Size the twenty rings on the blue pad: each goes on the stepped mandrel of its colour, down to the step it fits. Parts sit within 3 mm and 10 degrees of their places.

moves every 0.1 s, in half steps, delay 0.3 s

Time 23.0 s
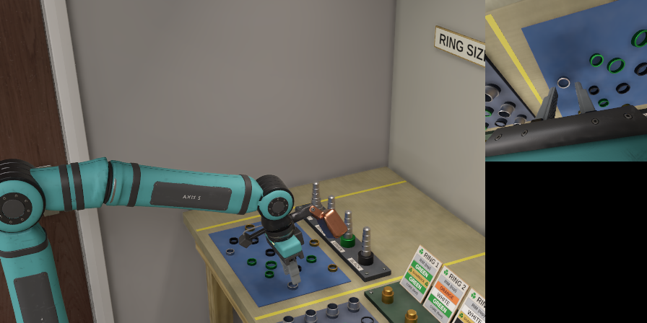C526 R515749599519598508463500593034

hold
hold
hold
R500498502
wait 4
R498510500
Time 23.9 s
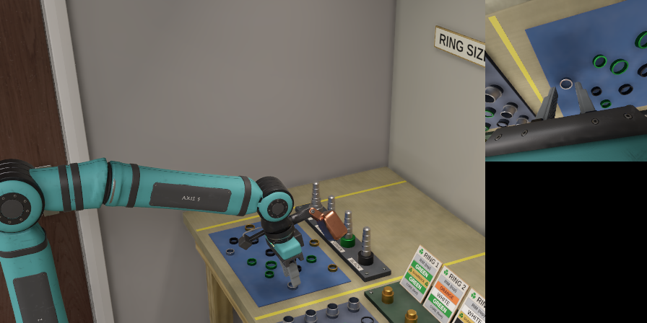C526 R515749599519598508463500593034

R498522500
R498528500
R498524500
hold
R498504500
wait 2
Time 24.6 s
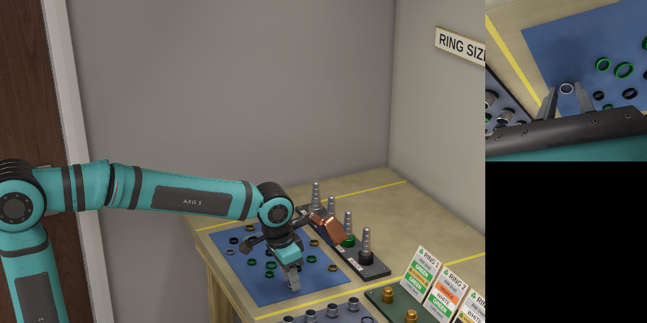C526 R515753599519598508463500593034

R498498500500500500483
hold
hold
hold
R498490500
R500474502
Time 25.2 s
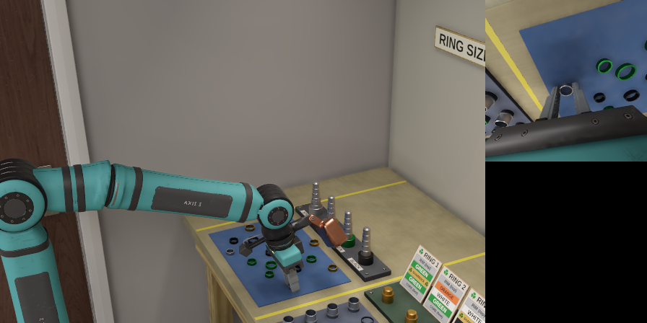C526 R515754599519598508463500593024

R503452519500500500490
R510432548
R519424579
R525424603
R528432617
R530440625
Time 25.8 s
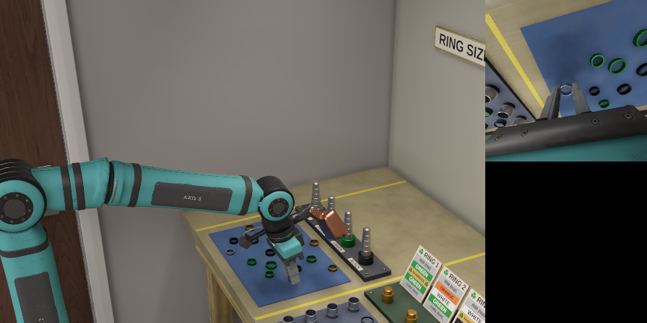C526 R516746603519598508463500593024

R531448628
R531454630
R532458630
R532460632
R532466632
